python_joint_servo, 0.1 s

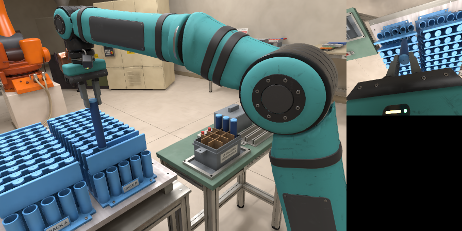R joints 11 10 72 0 97 12, 742 -130 321, 1 -1 -100, 39 92 0, 26. Camera 211 358 536, 43 -82 -38, -90 -44 -8
arm.servo_j([0.188, 0.181, 1.249, -0.004, 1.699, 0.214])
arm.gripper.move(0.026)

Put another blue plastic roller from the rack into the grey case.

arm.servo_j([0.232, 0.164, 1.211, -0.003, 1.760, 0.224])
arm.gripper.move(0.000)
